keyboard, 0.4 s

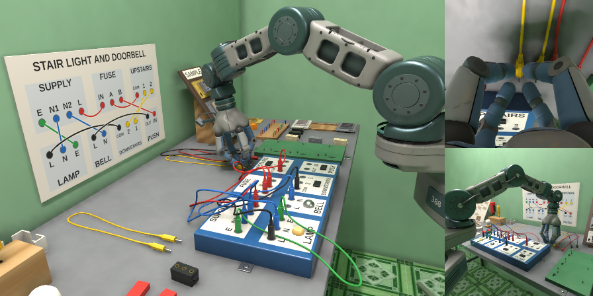R 37 363 927, 21 97 -8, 89 -16 43, 20, tips 0 -19 157, 20 0 158, 0 20 158, -20 0 158. Base. Camera 396, -2 33 94, 100 5 0

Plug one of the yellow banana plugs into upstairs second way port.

> f6 s1 l1
